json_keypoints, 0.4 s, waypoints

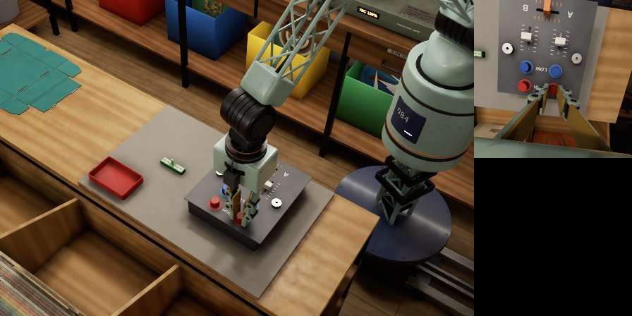R 840 134 101, 0 0 -100, -43 90 0, 23. Base. Camera 1253 761 1154, -35 -56 -75, -87 49 4
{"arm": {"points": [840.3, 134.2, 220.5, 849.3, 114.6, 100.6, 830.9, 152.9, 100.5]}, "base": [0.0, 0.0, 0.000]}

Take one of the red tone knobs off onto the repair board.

{"arm": {"points": [854.2, 150.7, 247.7, 858.3, 141.3, 127.7, 849.7, 159.3, 127.7]}}
